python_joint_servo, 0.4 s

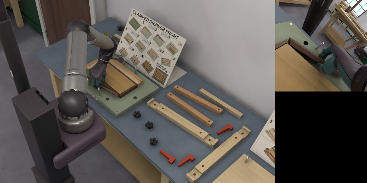R joints -50 73 -21 66 -145 -82 8, 399 318 44, 0 0 -100, -98 -20 0, 9, tips 15 35 123, 24 58 125, 6 58 124, -10 43 56, -22 41 51. Torso joints 829. Base. Camera -388 -896 1440, 46 53 -71, 75 -66 0
arm.servo_j([-0.871, 1.271, -0.363, 1.158, -2.528, -1.431, 0.142])
arm.gripper.move(0.009)
arm.move_thumb(0.015, 0.035, 0.123)
arm.move_index(0.024, 0.058, 0.125)
arm.move_middle(0.006, 0.058, 0.124)
arm.move_ring(-0.010, 0.043, 0.056)
arm.move_little(-0.022, 0.041, 0.051)
torso.move(0.829)
base.move(0.000, 0.000, 0.000)

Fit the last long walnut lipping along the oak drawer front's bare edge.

arm.servo_j([-0.872, 1.271, -0.363, 1.159, -2.529, -1.431, 0.142])
arm.gripper.move(0.012)
arm.move_thumb(0.015, 0.032, 0.124)
arm.move_index(0.024, 0.061, 0.125)
arm.move_middle(0.006, 0.060, 0.124)
arm.move_little(-0.021, 0.041, 0.052)
